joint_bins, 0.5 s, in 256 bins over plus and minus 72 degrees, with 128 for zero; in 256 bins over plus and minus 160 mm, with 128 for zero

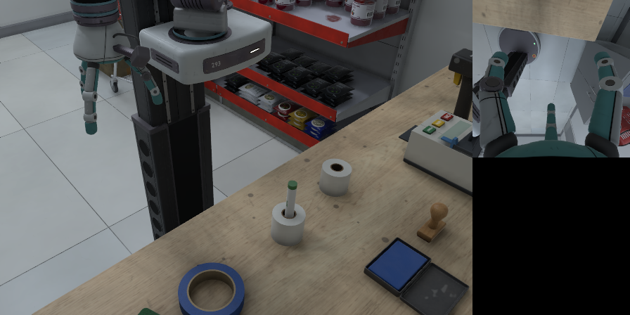R joints 57 28 94 55 54, 268 -327 307, 3 -4 -100, -37 -93 3, 119, tips 0 -69 123, 59 34 123, -59 34 123. Torso joints 828. Camera 804 -549 627, -59 53 -61, 66 75 0

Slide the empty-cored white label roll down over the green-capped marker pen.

119 123 147 105 129 239 128 133 128 124 126 128 132 126 128 128
